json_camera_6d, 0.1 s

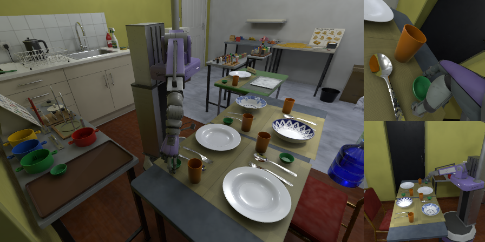R -34 194 816, 3 85 53, -19 52 -83, 72, tips 15 4 122, 24 91 123, 7 91 123, -9 31 79, -18 32 70. Base. Camera 609, -3 -85 -53
{"arm": {"position": [-0.034, 0.194, 0.816], "rotation": [0.981, 0.077, -0.178, -0.192, 0.523, -0.830], "gripper": 0.072, "thumb": [0.015, 0.004, 0.122], "index": [0.024, 0.091, 0.123], "middle": [0.007, 0.091, 0.123], "ring": [-0.009, 0.031, 0.079], "little": [-0.018, 0.032, 0.070]}, "base": [0.000, 0.000, 0.000]}

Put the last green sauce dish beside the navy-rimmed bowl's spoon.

{"arm": {"position": [-0.033, 0.190, 0.814], "rotation": [0.981, 0.076, -0.178, -0.192, 0.523, -0.830], "gripper": 0.072, "thumb": [0.015, 0.004, 0.122], "index": [0.023, 0.091, 0.123], "middle": [0.007, 0.091, 0.122], "ring": [-0.009, 0.031, 0.078], "little": [-0.017, 0.032, 0.071]}, "base": [0.000, 0.000, 0.000]}
